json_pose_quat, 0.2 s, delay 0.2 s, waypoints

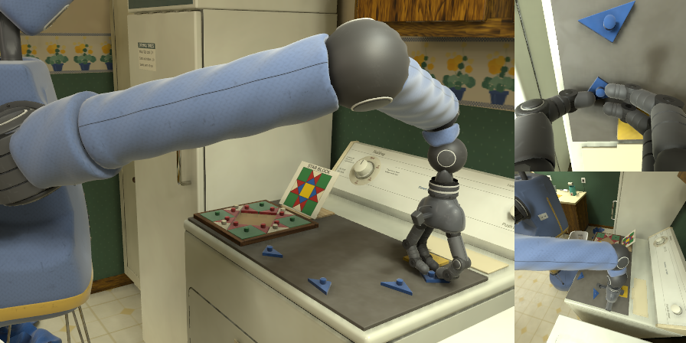R 874 -297 21, -1 0 -100, -18 98 0, 12, tips 0 -19 159, 15 16 160, -15 15 160. Base. Camera 153 -1168 523, 33 91 -25, 94 -33 1
{"arm": {"position": [0.874, -0.297, 0.021], "rotation": [0.004, 0.091, -0.996, 0.000], "gripper": 0.012, "thumb": [0.000, -0.019, 0.159], "index": [0.015, 0.016, 0.160], "middle": [-0.015, 0.015, 0.160]}, "base": [0.000, 0.000, 0.000]}

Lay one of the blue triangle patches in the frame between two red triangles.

{"arm": {"position": [0.874, -0.297, 0.019], "rotation": [0.001, 0.096, -0.995, 0.002], "gripper": 0.005, "thumb": [0.000, -0.018, 0.159], "index": [0.015, 0.014, 0.160], "middle": [-0.015, 0.007, 0.160]}}
